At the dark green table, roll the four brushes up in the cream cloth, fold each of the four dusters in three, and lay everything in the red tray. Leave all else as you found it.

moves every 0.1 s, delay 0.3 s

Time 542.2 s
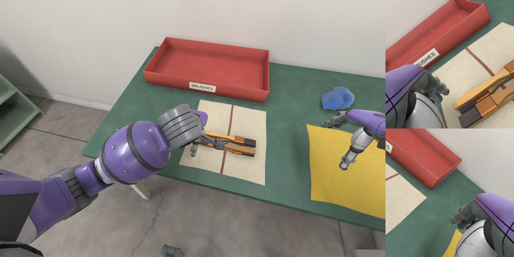C555 R589591304500600500512500599096t515488623i521606624m504606625r487607622e623528215 L504614323500600501474501403096t515512623i521394624m504396625r488397622e431595275 E515555

E462500
E441500
E440500
E458500
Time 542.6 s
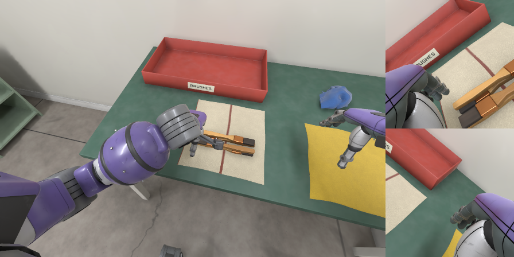C555 R587591306500600500510500599096t515488623i521606624m504606625r487607622e623528218 L501614323500600501476501403096t515512623i521394624m504393626r488393622e430595274 E514555

hold
hold
hold
hold
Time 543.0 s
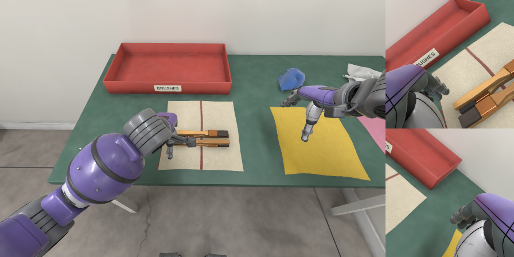C555 R569591323500600500488500599096t515488623i521606624m504606625r487607622e624528246 L482614321500600501498501400096t515512623i521394624m504393626r488393622e423595257 E501555

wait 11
R495502498t500501501i500499501m500498500r500498500 Lt500494501i500505501m500502499r500502500
R489504496500501500500t500507501i500493501m500493500r500493500 L500501499t500488501i500511501m500508499r500507500
R483507494500502500500t500511501i500488501m500488500r500488500 L500501498t500484501i500515501m500512500r500511500
R480509493500502500500t500515501i500486501m500488500r500488500 L500501497t500486500i500512500m500513500r500511500
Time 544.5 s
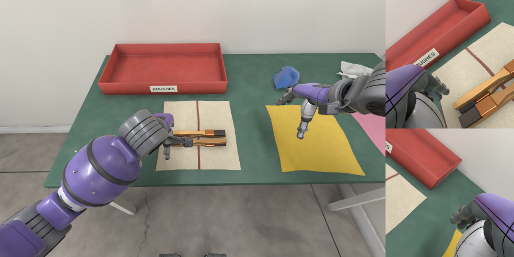C555 R567591325500600500486500599096t515488623i521606624m504606625r487607622e623528248 L480614321500600501500501400096t515512623i521395624m504393626r488393622e422595256 E500555

R478511492500502500500t500513500i500488500m500488500r500488500 L500501497t500487500i500512500m500513500r500511500
R478511492500502500500t500512500i500489500m500488500r500488500 L501501497t500486500i500512500m500512500r500511500
R478512492500502500500t500513500i500490500m500488500r500488500 L501502497499500500500t500486500i500512500m500512500r500511500
R479513492500502500500t500513500i500489500m500488500r500488500 L501502496t500489500i500512500m500512500r500511500
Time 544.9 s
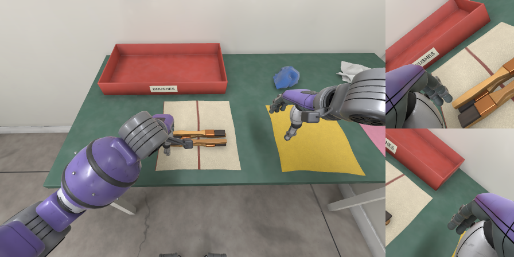C555 R560594322500600500489500599075t515502625i521591626m504593625r488593622e622529252 L480615320500600501500501400069t515494624i521412625m504408625r488406622e422595256 E500555

R479514492t500510500i500488500m500488500r500488500 L500502496t500493500i500505500m500512500r500512500
R479514493500502500500t500508500i500494500m500493500r500495500 L501502496t500499500i500505500m500505500r500511500
R480515493500502500500t500502500i500495500m500495500r500495500e488507522 L501503496t500499500m500505500r500506500
R481516493500502500500t500503500m500497500e487508522 L501503496m500501500r500504500
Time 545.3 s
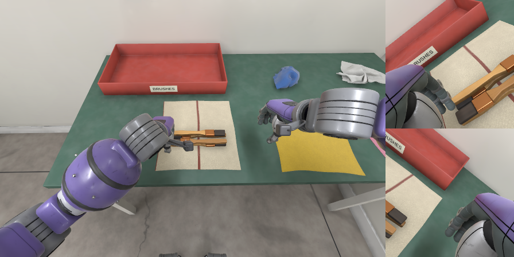C555 R550600318500600500492500600041t515519624i521575626m504575625r488575622e618532262 L481616318500600500500500400036t515477624i521428625m504426625r488423622e422595254 E500555

R481517494500502500500t500502499i500496499 L501504496t500492499i500505499m500502500
R482517494500502500500t501510498i500493498m500497499 L501504495t500499500i500501500m499500500
R482517495500502500500t500501500i500501500m500499500 L501503495t500494499i500504499m500503500
R482518494500502500500i500502501 L501505495t500503500i500498500m500501500
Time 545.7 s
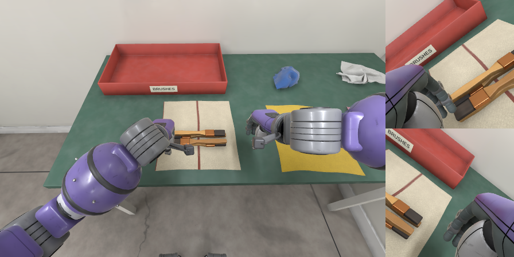C555 R542607315500600500495500600031t515524624i521569625m504570625r488570622e613536271 L481617317500600500500500400030t515475624i521431625m504429625r488430622e422596253 E500555

R483519495500502500500i500503501 L501507495
R484519495 L501509494
R486520496500501500500t500499500e484514513 L501511494
R486521495499501500500e484514512 L501513494
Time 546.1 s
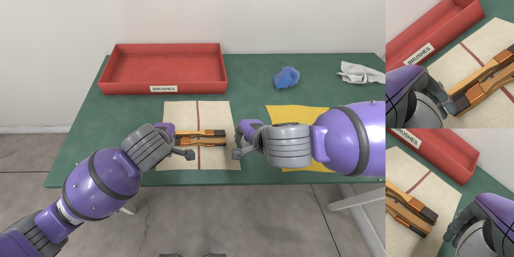C555 R535613313500600500498500600029t515526624i521569625m504569625r488570622e608541277 L481618315500600500500500400027t515473624i521432625m504431625r488430622e422596251 E500555

R488520497500501500500e485514509 L501514495
R489518497500501500500 L501513495
R493514498 L501510496
R495510499500501500500 L501507497
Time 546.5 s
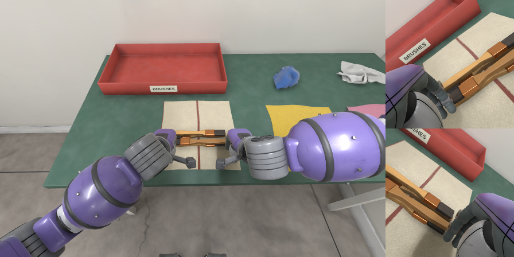C555 R529622311500600500499500600030t515524624i521569626m504569625r488570622e601547282 L482623312500600500500500400030t515476624i521431625m504431625r488430622e421597248 E500555

R498505499 L501503499
hold
L500500500
hold
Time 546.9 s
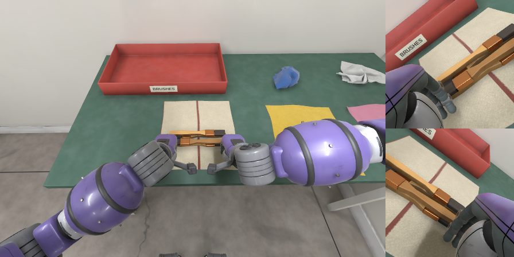C555 R526627311500600500501500600030t515524624i521569626m504569625r488570622e597553284 L482627311500600500500500400030t515476624i521431625m504431625r488430622e421598246 E500555

hold
R500503501 L500503500
R500506501 L500506500
R500509501 L500509500
R500509501 L499510500
R500508501 L499508500
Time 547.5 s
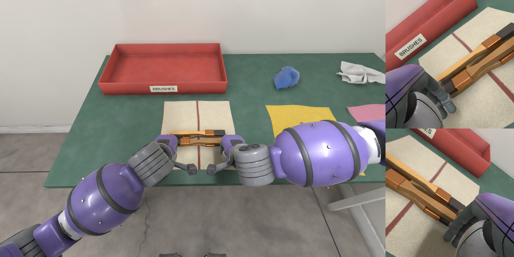C555 R526629311500600500501500600030t515524624i521569626m504569625r488570622e597553284 L482629311500600500500500400030t515476624i521431625m504431625r488430622e421598245 E500555

R500505501500499501500 L500505500
R500503501
R500501500500500500500
L500501500
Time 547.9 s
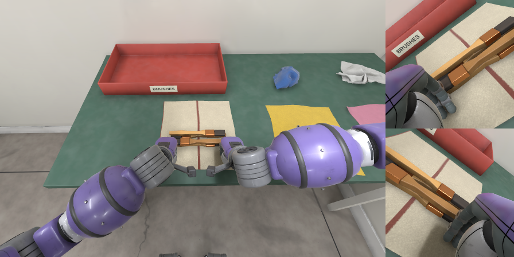C555 R526632311500600500500500600030t515524624i521569626m504569625r488570622e596555284 L482632311500600500500500400030t515476624i521431625m504431625r488430622e421598244 E500555

hold
hold
R500501500 L500501500
R500502500 L500502500
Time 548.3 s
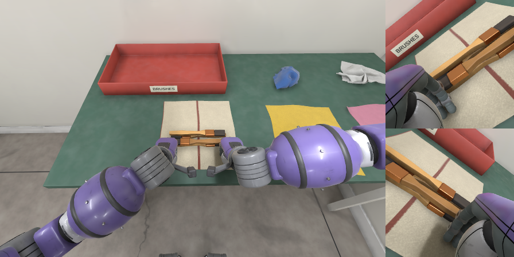C555 R526632311500600500500500600030t515524624i521569626m504569625r488570622e596555284 L482632311500600500500500400030t515476624i521431625m504431625r488430622e421598244 E500555

R500503500 L500503500
R500503500 L500503500
R500503500 L500503500
R500503500 L500503500t500498500r499504500
R500504500m500501500 Lt501493499i500503500m500501500r499505500
